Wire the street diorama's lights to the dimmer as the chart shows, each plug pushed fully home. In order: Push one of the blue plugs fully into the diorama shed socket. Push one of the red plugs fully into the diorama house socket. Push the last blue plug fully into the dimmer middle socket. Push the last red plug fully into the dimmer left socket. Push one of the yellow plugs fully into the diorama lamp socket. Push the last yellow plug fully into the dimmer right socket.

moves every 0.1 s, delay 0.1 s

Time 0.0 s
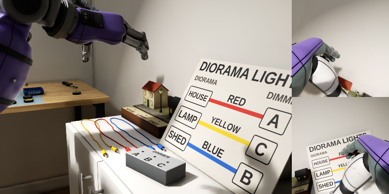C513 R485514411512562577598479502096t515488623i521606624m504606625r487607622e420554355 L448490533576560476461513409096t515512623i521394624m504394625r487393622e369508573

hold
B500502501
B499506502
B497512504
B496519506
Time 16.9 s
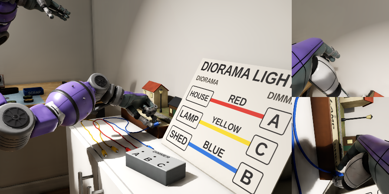C513 R507579496569565470550486586006t515532624i515563626m507543573r490540565e420562431 L414490575578560483470513406096t515512623i521394624m504394625r487393622e330508607

R498501498497492496500
Rm500500501
hold
Rt501502500i500499500
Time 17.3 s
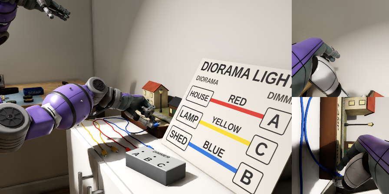C513 R506580496575561475540487591005t515532624i516562625m506543574r490540566e419561425 L414490575578560483470513406096t515512623i521394624m504394625r487393622e330508607

Rt500505500i500497500
hold
Rt500499500i500497500
Ri500496501
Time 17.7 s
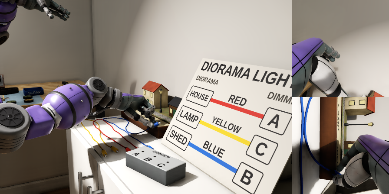C513 R506580496575561475540487591001t515535625i516559625m507543574r490540566e419561425 L413490575578560483470513406096t515512623i521394624m504394625r487393622e330508607

hold
Ri501495500
Rt501502500i501495499
Rt501507498i501493497m500500498r500500499
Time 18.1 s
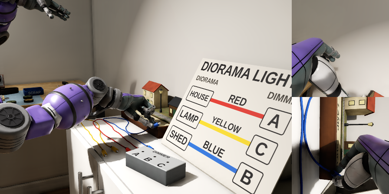C513 R506580496575561475540487591002t515532624i516556626m507543574r490540566e419561426 L414490575578560483470513406096t515512623i521394624m504394625r487393622e330508607

Rt501506499i501494498m500500497r500500497
Rt500506499m500500497
R500500500t500507498i501494498m500500497r500500497
R500495500502501501500t500510497i501491497m500500497r500500497
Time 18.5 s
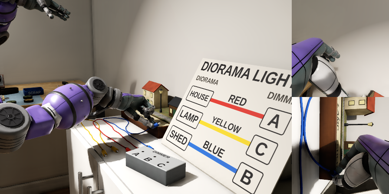C513 R506579496575561475540487591000t515534624i516554626m507543571r490540563e419561426 L413490575578560483470513406096t515512623i521394624m504394625r487393622e330508607

R500489500505503501500t501510497m500500497
R500485499509506501500t501506499i501495499m500500497r500500497
R499485499514508502500t501504499i501496499m500500497r500501498
R499486499516509503500t501506499i501494498m500500497r500501498
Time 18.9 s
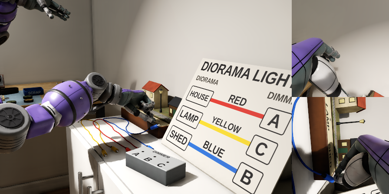C513 R506575496572565477546479586000t515538623i517550625m507544568r490540560e419561426 L414490575578560483470513406096t515512623i521394624m504394625r487393622e330508607

R500488499516509503500t500502501i499501501m500500507r500500507
R500489500516509503500r500499507
R500490500516509503500t500504500
R500491500516510502500t501505499i501495499
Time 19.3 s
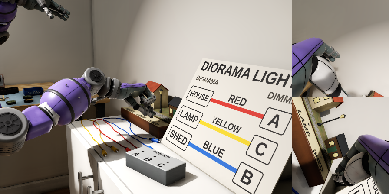C513 R506570496566573485558463572000t515539625i516552626m507543573r490540565e417564428 L414490575578560483470513406096t515512623i521394624m504394625r487393622e330508607

R499492500516510502500t502513495i503486495m500500498r500500498
R499493501516509503500t503520492i504478491m500500497r500500497
R500493500515509503500t502515495i502486495m500500497r500500497
R501494500516509502500t501509498i499495498m500500497r500500497
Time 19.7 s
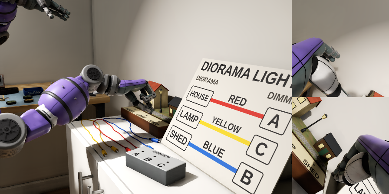C513 R505567496561579494569450553000t514540624i518548625m507544572r490540563e414568432 L414490575578560483470513406096t515512623i521394624m504394625r487393622e330508607

R501495500516509502500t502507498i499497499r500501498
R500496501516509503500t503515495i500487495e495508512
R500496501515509503500t503522491i503478490m500500497r500501498e495507513
R501497501516510502500t503520492i502480491m500500497r500501497e493507515
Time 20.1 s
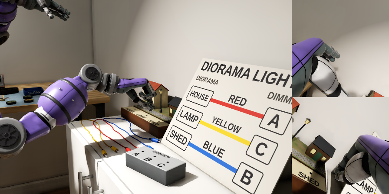C513 R505565497557582505577444531000t514542624i519550625m507544569r490541561e412572438 L414490575578560483470513406096t515512623i521394624m504394625r487393622e330508607

R501497501516510502500t502512496i499489495m500500497
R500498501516509503500t504510497i500491496r500500499
R500499501516509503500t505520492i503481491m500501500
R501499500516510503500t505522491i504478490m500501499r500500499
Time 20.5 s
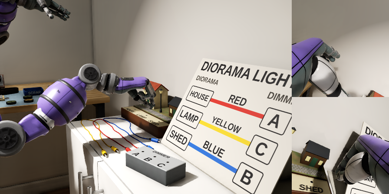C513 R506564498555581517582443506000t512542624i517551625m507544566r490542558e409575444 L414490575578560483470513406096t515512623i521394624m504394625r487393622e330508607

R501500501515509503500m500501498r500501498
R501500502516509502500
R501500501516509502500t506517493i503483492
R501501501516510503500t505510497i501490496m500500501r500500501e496503513
